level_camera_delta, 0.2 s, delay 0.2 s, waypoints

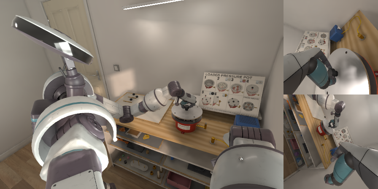R 339 503 357, 46 89 -6, 11 1 99, 34, tips 21 21 153, 21 96 155, 9 54 93. L 296 625 923, 0 88 47, -100 0 0, 16, tips 22 -32 153, 23 -82 155, 8 -55 79. Base. Camera 1640, -5 46 88, 100 10 0

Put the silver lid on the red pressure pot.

R499499500t500500500i500500500m500500499 L499501497501500501485t504460485i508540483m500500500 B500500500
